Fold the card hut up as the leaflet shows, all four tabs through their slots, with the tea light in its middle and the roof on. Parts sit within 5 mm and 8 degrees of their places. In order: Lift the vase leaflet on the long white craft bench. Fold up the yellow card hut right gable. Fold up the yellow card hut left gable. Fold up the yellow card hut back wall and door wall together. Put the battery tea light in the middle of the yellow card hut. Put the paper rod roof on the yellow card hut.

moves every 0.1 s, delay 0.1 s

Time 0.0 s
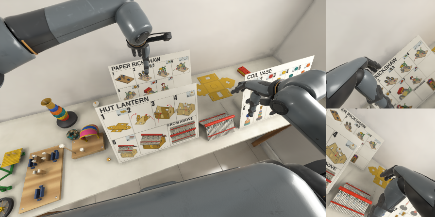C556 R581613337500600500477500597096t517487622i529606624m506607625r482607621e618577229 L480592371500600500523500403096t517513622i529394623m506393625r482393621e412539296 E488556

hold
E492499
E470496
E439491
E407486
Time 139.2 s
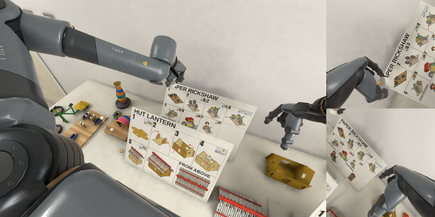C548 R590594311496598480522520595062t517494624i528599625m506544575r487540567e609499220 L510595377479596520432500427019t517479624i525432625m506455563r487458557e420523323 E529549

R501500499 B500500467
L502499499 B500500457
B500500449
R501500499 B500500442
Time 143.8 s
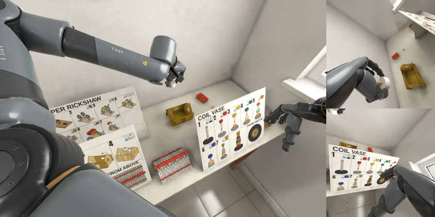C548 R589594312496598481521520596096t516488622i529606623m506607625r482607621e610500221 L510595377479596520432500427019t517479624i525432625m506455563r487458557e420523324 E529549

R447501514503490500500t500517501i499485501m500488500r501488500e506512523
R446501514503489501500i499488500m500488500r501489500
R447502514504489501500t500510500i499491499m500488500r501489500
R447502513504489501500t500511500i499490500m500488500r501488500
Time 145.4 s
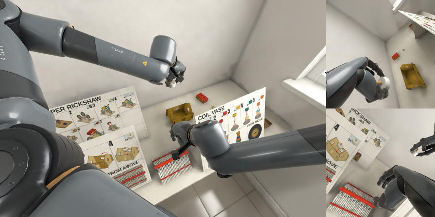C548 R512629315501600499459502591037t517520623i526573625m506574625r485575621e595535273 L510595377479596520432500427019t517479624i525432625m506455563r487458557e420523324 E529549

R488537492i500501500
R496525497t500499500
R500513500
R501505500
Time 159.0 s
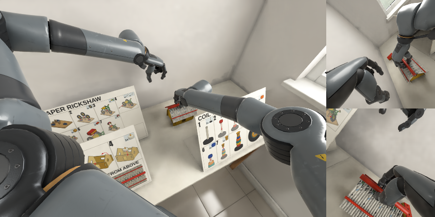C548 R521644386496600503454496589010t517534623i525560624m506561623r486559621e562560286 L491603394494599509415500447030t517485623i526422625m506456575r487460566e413523319 E529549

hold
hold
R500500500t501512497i499491498m500497499r500498500
R500501500t500504499i500497499m500499500r500499500
R500500500t500499500i500501500m500501500r500501500
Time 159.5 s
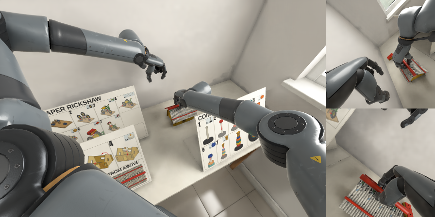C548 R521645386497600503454495589010t517533623i525559625m506561623r486560621e562561286 L491602394494599509415500447030t517485623i526422625m506456575r487460566e413522319 E529549

R500499500t500499500m500502500r500502500
R500495500t500499500i500502500m500503500r500502500
R501487500t500498500i500502500m500503500r500503500
R502470500t500494500i501507500m500506501r499507500
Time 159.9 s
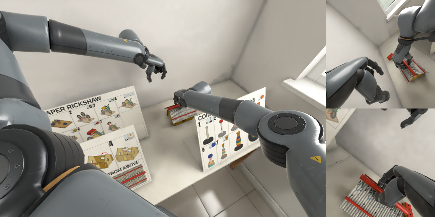C549 R521643386497600503454496589015t516531623i525562625m506563623r486562621e563559286 L491602394494599509415500447030t517485623i526422625m506456575r487460566e413523319 E529549

R505457498t500488500i501513500m500512501r499512500e517462501
R516456494t500484500i502517500m500517501r499513500
R529463490t500482500i502517500m500518501r499515500
R539471488m500511500r499513500
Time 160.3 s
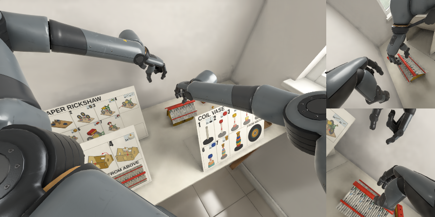C548 R526627385497600504454495589042t517519623i526576625m506577624r485574621e574543285 L491603394494599509415500447030t517485623i526422625m506456575r487460566e414523319 E529549

R542478487
R534484489e527487487
R521490493e515491491
R510496496
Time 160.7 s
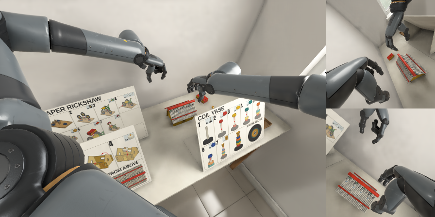C548 R541618380496600504454495589060t516509623i527584625m506585624r484585621e585536280 L491603394494599509415500447030t517485623i526422625m506456575r487460566e413523319 E529549

R503499498
R502500500
hold
hold
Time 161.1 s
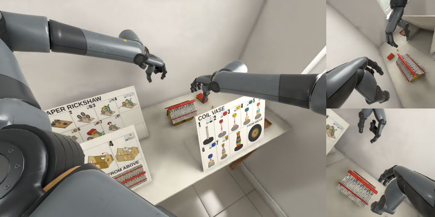C548 R543617380497600503454495589060t516508623i527584625m506585624r484585621e587536279 L491603394494599509415500447030t517485623i526422625m506456575r487460566e414523319 E529549

hold
hold
hold
hold
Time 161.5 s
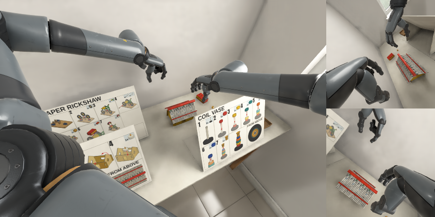C548 R543617380497600503454495589060t516508623i527584625m506585624r484585621e586536279 L491603394494599509415500447030t517485623i526422625m506456575r487460566e414523319 E529549

hold
hold
hold
hold
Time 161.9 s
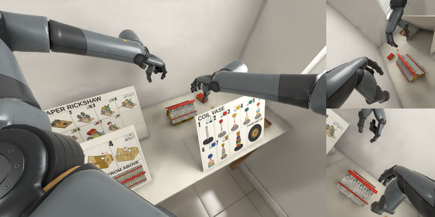C548 R543617380497600503454495589060t516508623i527584625m506585624r484585621e586536279 L491603394494599509415500447030t517485623i526422625m506456575r487460566e413523319 E529549

hold
hold
hold
hold
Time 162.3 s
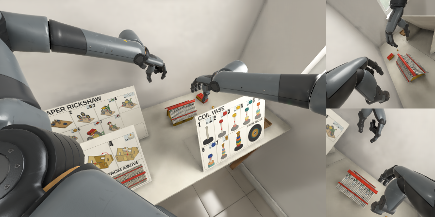C548 R543617380497600503454495589060t516508623i527584625m506585624r484585621e586536279 L491603394494599509415500447030t517485623i526422625m506456575r487460566e413523319 E529549

done
